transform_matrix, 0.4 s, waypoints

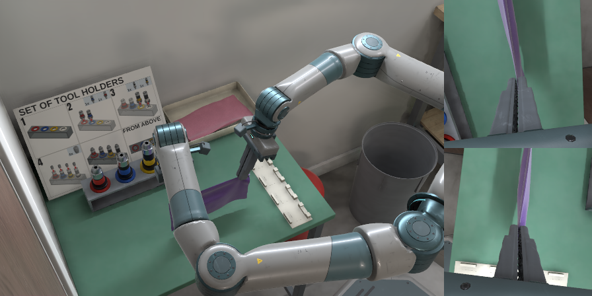R 555 277 161, 9 28 -96, 95 -31 0, 3. L 618 470 157, 0 0 -100, -95 32 0, 3. Base. Camera -51 960 1366, 46 -45 -77, -70 -72 1
right matrix: 0.296 0.951 0.091 0.555 0.909 -0.310 0.280 0.277 0.294 -0.001 -0.956 0.161; gripper: 0.003
left matrix: -0.315 -0.949 0.003 0.618 -0.949 0.315 0.001 0.470 -0.002 -0.002 -1.000 0.157; gripper: 0.003
base: 0.000 0.000 0.000

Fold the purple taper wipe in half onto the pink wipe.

right matrix: 0.296 0.951 0.089 0.554 0.909 -0.309 0.278 0.277 0.292 -0.001 -0.956 0.172; gripper: 0.006
left matrix: -0.315 -0.949 0.000 0.618 -0.949 0.315 0.004 0.471 -0.004 0.001 -1.000 0.169; gripper: 0.006
